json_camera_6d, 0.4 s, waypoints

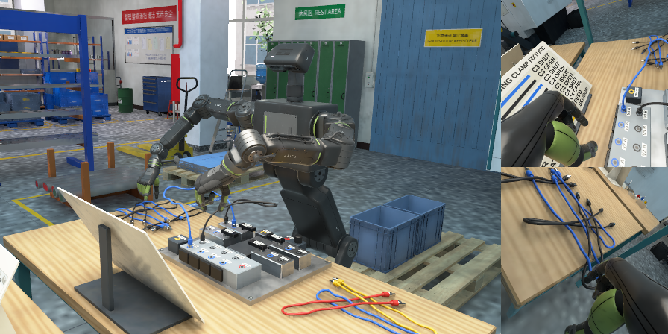R -440 143 2033, -2 97 23, -32 21 -92, 50, tips 15 2 125, 15 89 126, 6 43 74, -10 41 66, -21 39 60. L -101 106 1221, 1 86 50, 99 4 -9, 15, tips 15 -26 124, 15 -68 126, 6 -43 74, -10 -40 66, -21 -39 60. Base. Camera 612, 3 -97 -23
{"right": {"position": [-0.440, 0.143, 2.033], "rotation": [0.946, 0.091, -0.310, -0.322, 0.210, -0.923], "gripper": 0.050, "thumb": [0.015, 0.002, 0.125], "index": [0.015, 0.089, 0.126], "middle": [0.006, 0.043, 0.074], "ring": [-0.010, 0.041, 0.066], "little": [-0.021, 0.039, 0.060]}, "left": {"position": [-0.101, 0.106, 1.221], "rotation": [0.100, -0.503, 0.859, 0.995, 0.044, -0.090], "gripper": 0.015, "thumb": [0.015, -0.026, 0.124], "index": [0.015, -0.068, 0.126], "middle": [0.006, -0.043, 0.074], "ring": [-0.010, -0.040, 0.066], "little": [-0.021, -0.039, 0.060]}, "base": [0.000, 0.000, 0.000]}

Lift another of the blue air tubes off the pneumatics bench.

{"right": {"position": [-0.431, 0.134, 2.013], "rotation": [0.947, 0.091, -0.309, -0.322, 0.209, -0.923], "gripper": 0.051, "thumb": [0.015, 0.002, 0.125], "index": [0.015, 0.091, 0.126], "middle": [0.005, 0.044, 0.074], "ring": [-0.010, 0.041, 0.066], "little": [-0.021, 0.039, 0.060]}, "left": {"position": [-0.101, 0.106, 1.221], "rotation": [0.099, -0.503, 0.858, 0.995, 0.044, -0.089], "gripper": 0.015, "thumb": [0.015, -0.026, 0.125], "index": [0.015, -0.068, 0.126], "middle": [0.006, -0.044, 0.074], "ring": [-0.010, -0.040, 0.065], "little": [-0.021, -0.039, 0.060]}, "base": [0.000, 0.000, 0.000]}
